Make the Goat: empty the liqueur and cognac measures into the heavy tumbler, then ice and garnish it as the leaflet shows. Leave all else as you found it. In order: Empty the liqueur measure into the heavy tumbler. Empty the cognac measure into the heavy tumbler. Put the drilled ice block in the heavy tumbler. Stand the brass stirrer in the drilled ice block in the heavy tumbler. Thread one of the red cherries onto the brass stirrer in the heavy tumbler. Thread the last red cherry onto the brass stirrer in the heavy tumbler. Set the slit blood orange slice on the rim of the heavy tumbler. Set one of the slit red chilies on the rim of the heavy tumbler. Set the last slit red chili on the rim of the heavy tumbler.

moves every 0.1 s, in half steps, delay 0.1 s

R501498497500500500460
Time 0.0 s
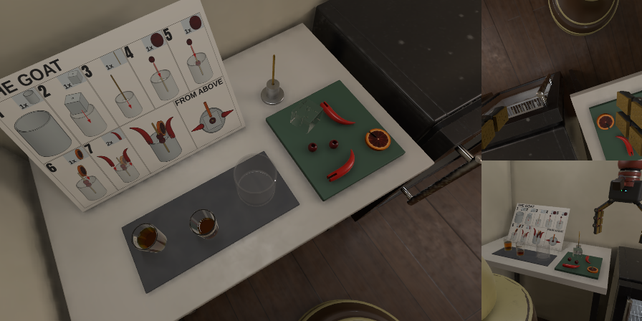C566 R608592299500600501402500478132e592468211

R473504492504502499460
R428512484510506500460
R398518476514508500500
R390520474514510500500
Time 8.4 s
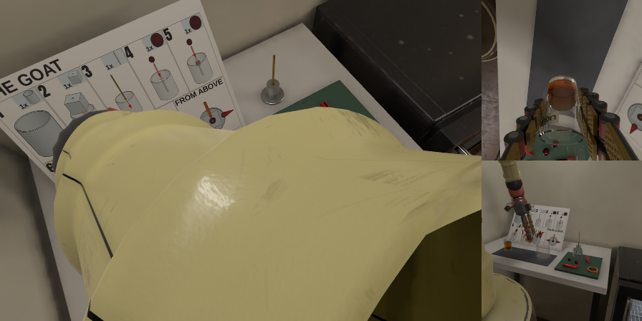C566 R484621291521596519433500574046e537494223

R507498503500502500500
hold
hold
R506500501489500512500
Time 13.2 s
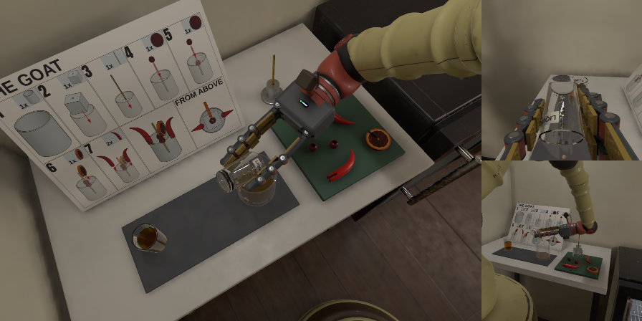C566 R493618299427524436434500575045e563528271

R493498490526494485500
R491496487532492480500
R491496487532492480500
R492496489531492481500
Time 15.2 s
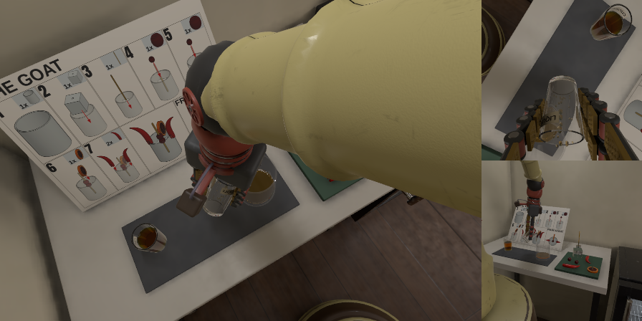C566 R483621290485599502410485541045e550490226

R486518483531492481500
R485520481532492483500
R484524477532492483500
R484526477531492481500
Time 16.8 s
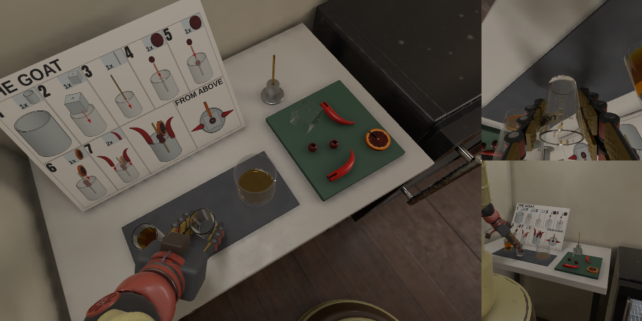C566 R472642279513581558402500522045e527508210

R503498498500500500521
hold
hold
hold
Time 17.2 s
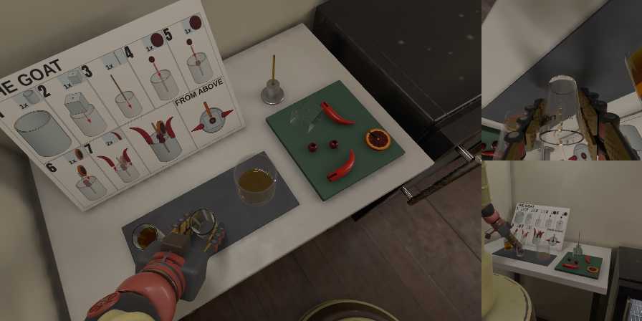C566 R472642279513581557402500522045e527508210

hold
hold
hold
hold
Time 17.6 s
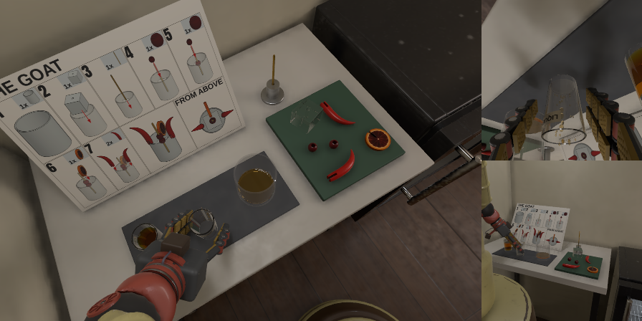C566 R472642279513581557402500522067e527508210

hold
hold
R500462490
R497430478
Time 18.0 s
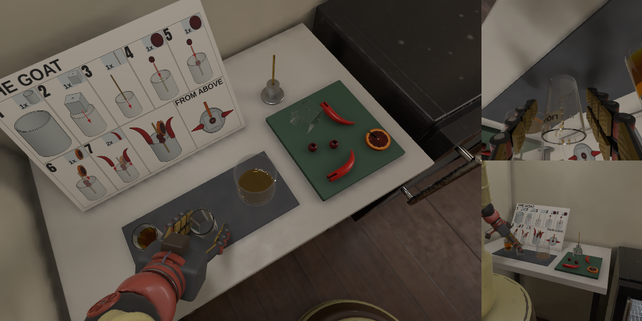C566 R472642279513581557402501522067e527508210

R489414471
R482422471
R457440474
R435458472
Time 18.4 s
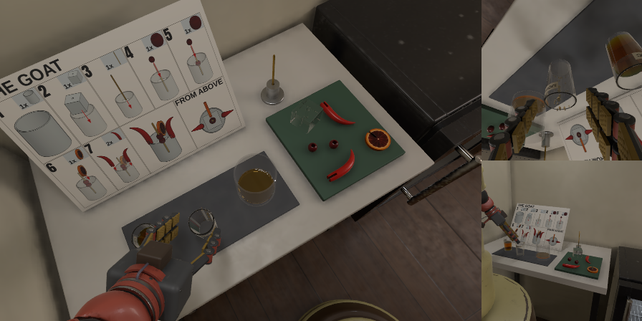C566 R467624273513581558402500522067e531498204

R419480471
R416494471
R419506471
R426512474
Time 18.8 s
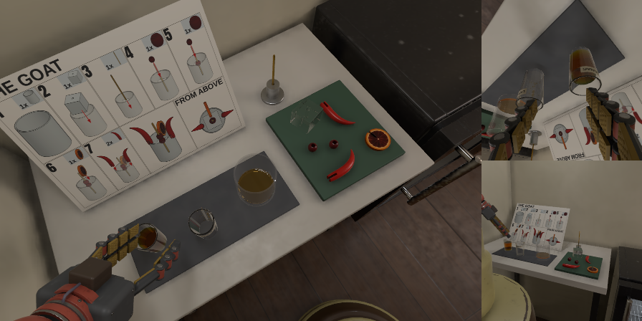C566 R449623266514581557403501522067e520503203

R457508484
R488500494
hold
R504494499
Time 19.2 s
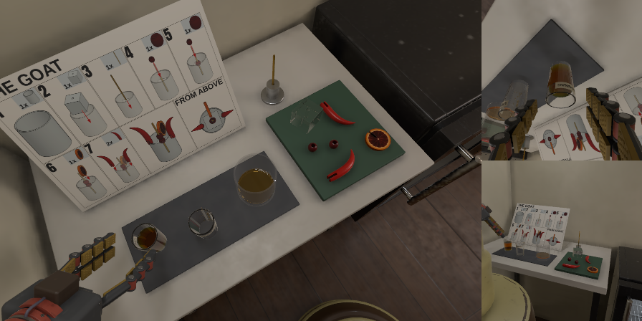C566 R443624264514581557402501522067e516506202

R503502501
R505524511
R509544523
R511552526
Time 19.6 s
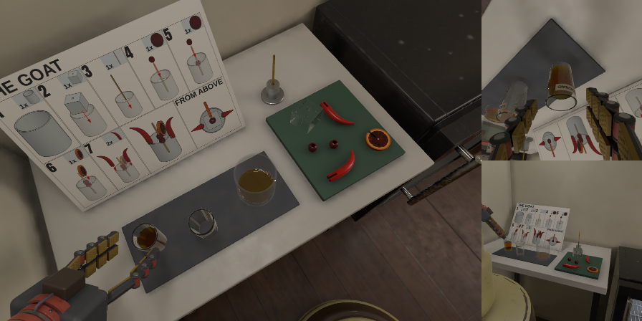C566 R444630267514581557403501522067e515509204

R509548523
R509546520
R508542519
R505524511
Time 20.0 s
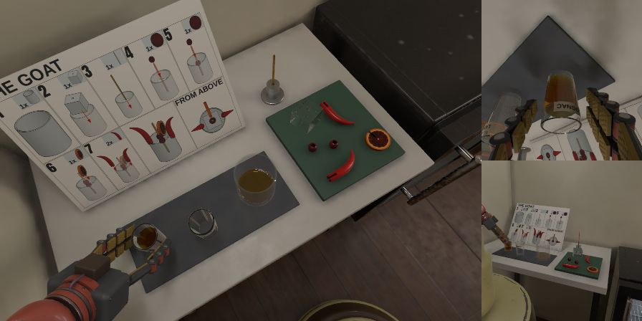C566 R445641272514581557403501522067e512516208

hold
hold
R505496497501498502472
hold
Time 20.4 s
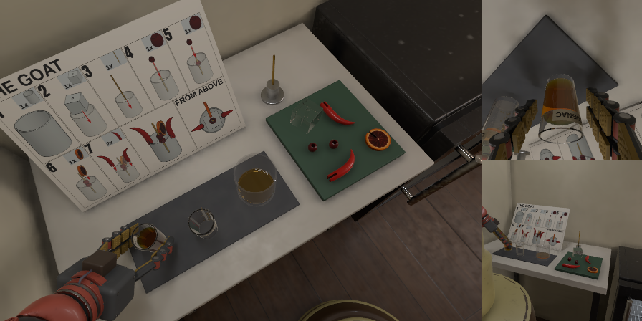C566 R445642273513581557402500522067e511516208

R502496499500500500500
hold
hold
hold
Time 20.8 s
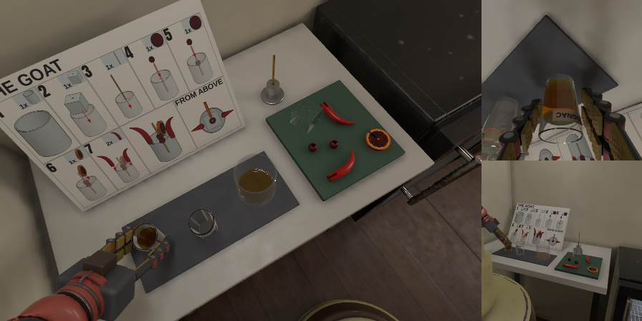C566 R445642273513581557402500522047e512516208

hold
hold
R503494498500500500492
hold
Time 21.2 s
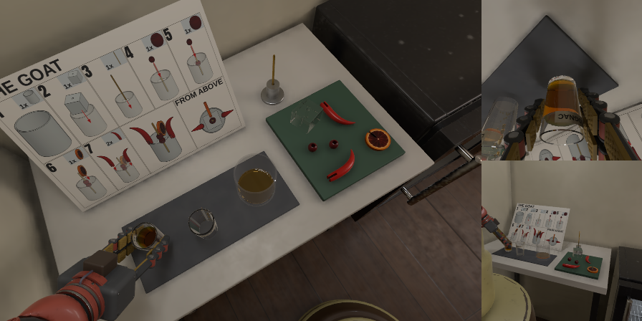C566 R445642273513581557402500522045e512516208

hold
hold
hold
hold
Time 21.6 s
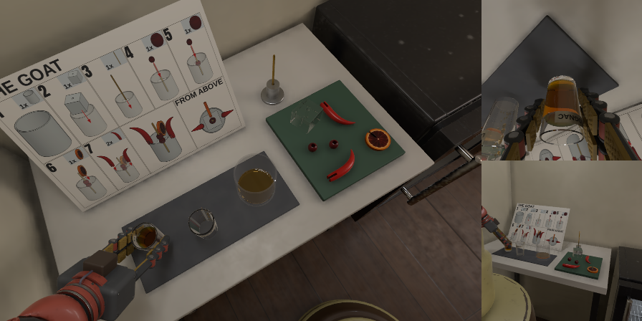C566 R445642273513581557402500522045e512516208

hold
R504468499
R508440502498504501500
R521418510493514505500
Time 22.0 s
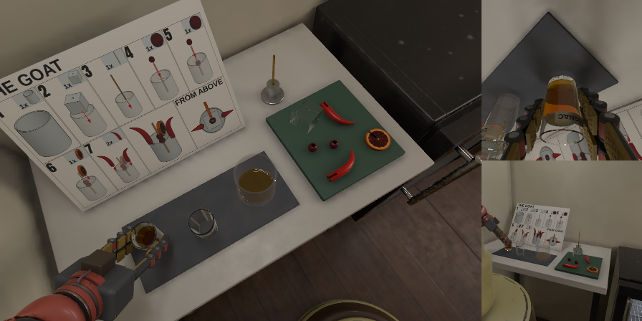C566 R445638273513581557402500522045e512515208

R540412516489524508500
R553414524485530510500
R561422528484534509500
R572438533483534507500
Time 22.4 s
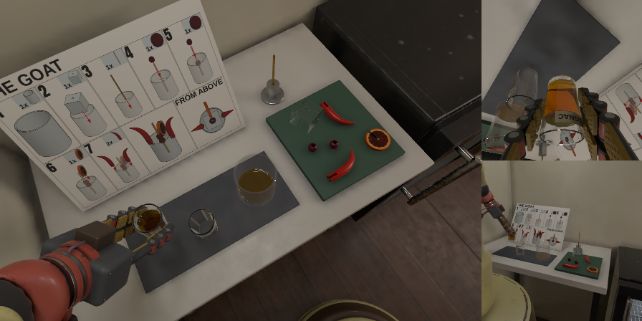C566 R456619278518587546409497541045e524501211

R578452536484534509500
R584474537484534509500
R583492535486534507500
R576518532486532507500
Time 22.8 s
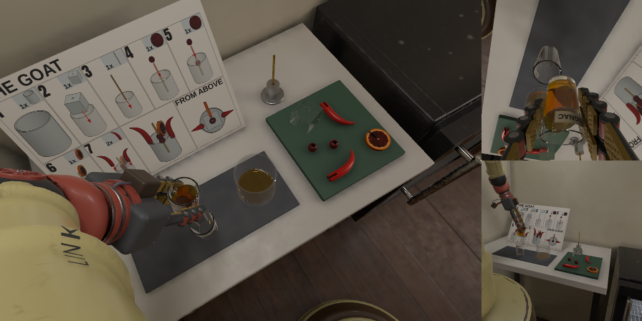C566 R473614286521593530422498563045e534495217

R567534529487528506500
R555532523491520504500
R540516516495514503500
R525502507
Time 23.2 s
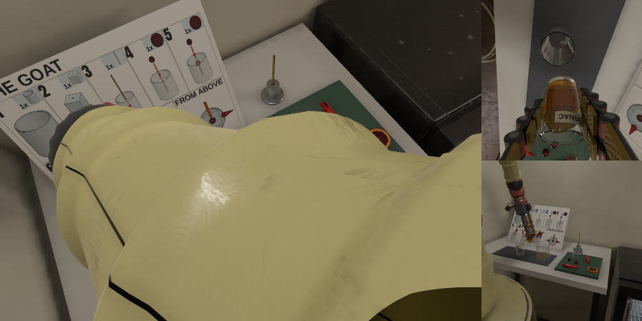C566 R484621292521596519433500574045e537496223

hold
R503496498500500500500
hold
R502496499
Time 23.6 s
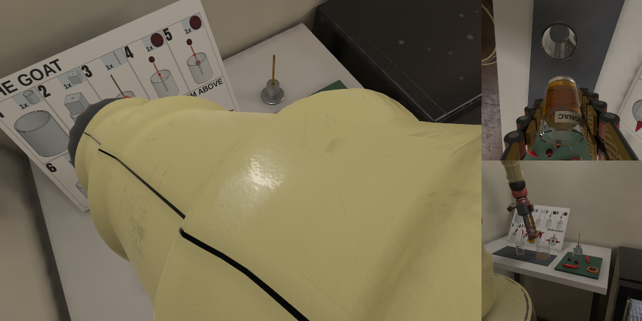C566 R485621292521596519434500575045e538496223

hold
hold
hold
hold
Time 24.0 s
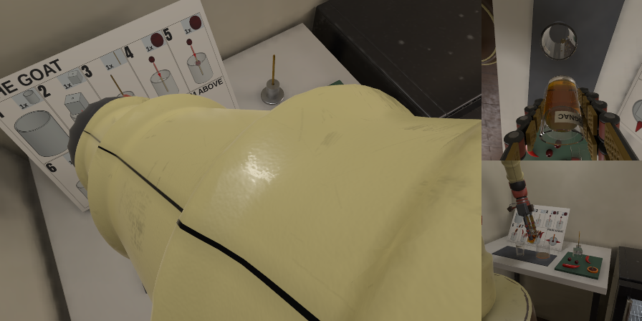C566 R485621292521596518434500575045e538496223

hold
hold
R506498501489500512500
R507502503480500524500
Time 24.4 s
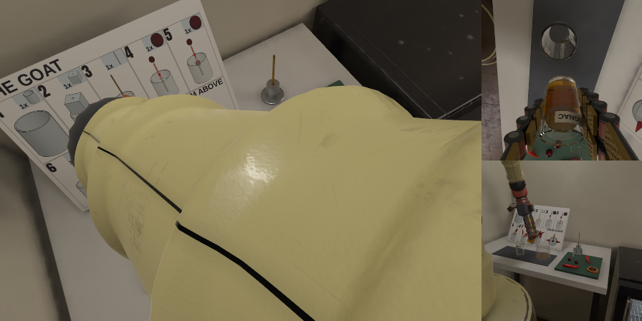C566 R485621292518597516434500575045e539496224

R511500505475500530500
R511500505475500530500
R509498506476502529500
R509498506476502529500
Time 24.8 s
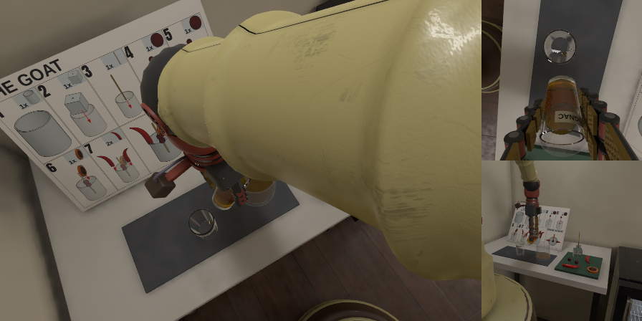C566 R487622293498600497434500575045e546494229

R508496504476500529500
R508494502475500530500
R507494503475500530500
R507494503475500530500
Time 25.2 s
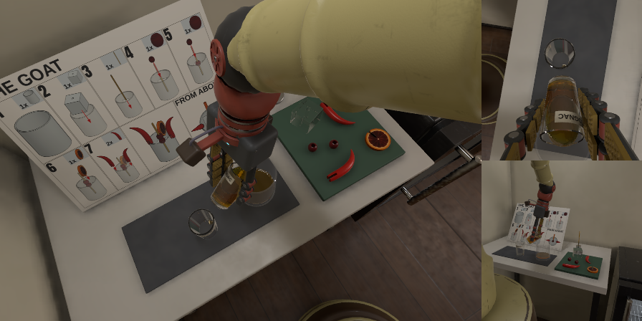C566 R488622294477595479434500575045e551497236

R507492503476500529500
R508490504476502529500
R508492502475502530500
R508492502475500530500
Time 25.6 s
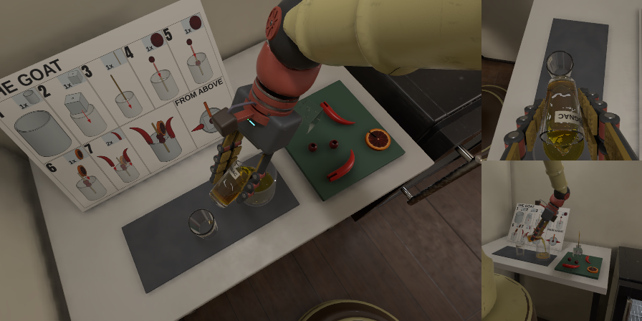C566 R489621295458583463434500575045e556502245

R509492503476500529500
R509492506476500529500
R511490505475500530500
R511490505475502530500
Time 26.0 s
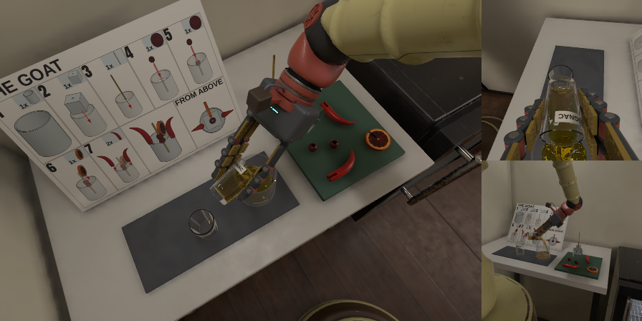C566 R490620296443565449434500575045e559510255

R512490506476502529500
R512492506476500529500
R512492506477500526500
R511492505478500525500
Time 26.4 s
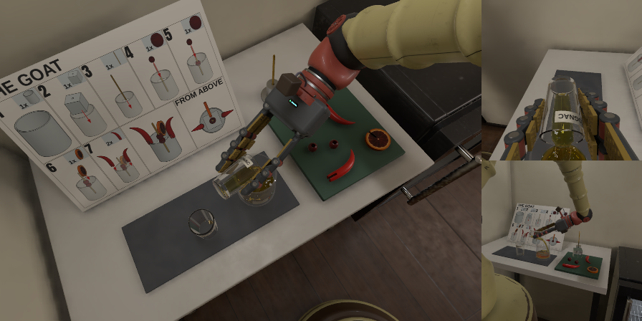C566 R492619298432542440434500575045e562521264

R508492502484500519500
R506496498491500511500
R504494499495500506500
R504494499495500506500
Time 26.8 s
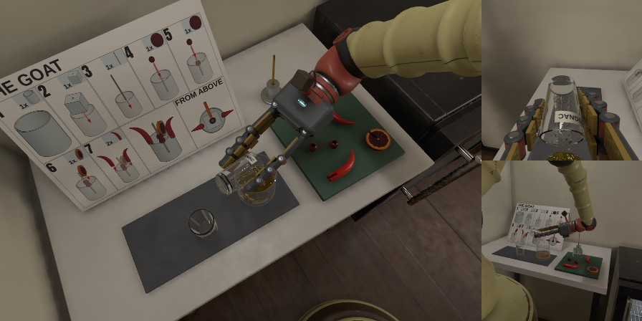C566 R493619299429530437434500575045e563526268

R503494501493500507500
R503496501493502507500
R504498499
hold
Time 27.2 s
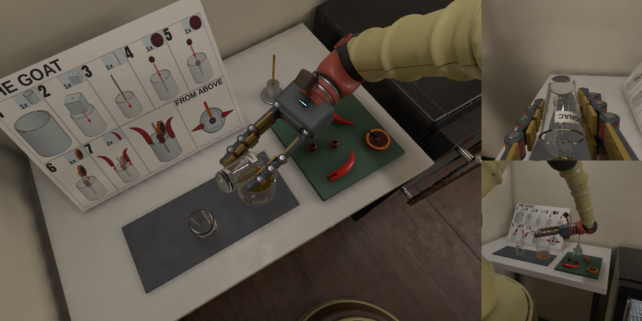C566 R493619300427524436434500575045e564529270

hold
hold
hold
hold
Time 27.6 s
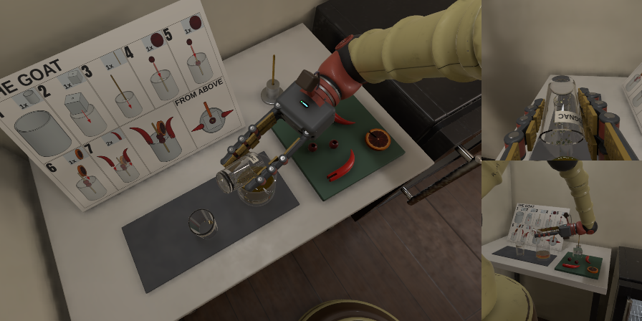C566 R493618299427524436434500575045e564529270

hold
hold
R498496494514496493500
R493496490526492485500
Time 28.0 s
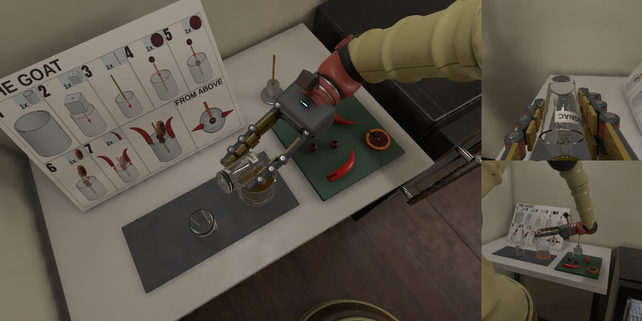C566 R493619299428528436434499575045e563528269

R491494487532490480500
R491498487532490480500
R492498489532492480500
R493498490531492481500
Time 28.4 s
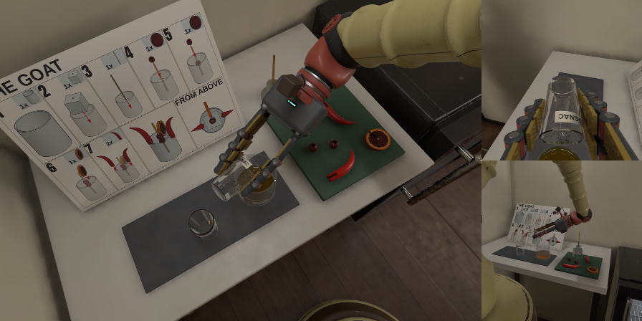C566 R490619297438552441428492569045e560516260

R493496490531492481500
R490494490531492481500
R492494489532490480500
R493494490532490480500
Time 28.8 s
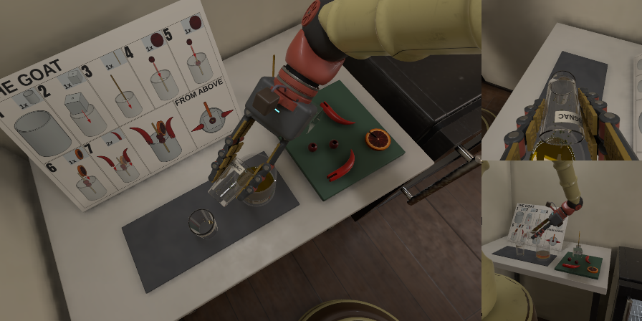C566 R488619295450572452423487562045e557506250

R493496490532492480500
R494496492531492481500
R494494492531492481500
R493494490531492481500
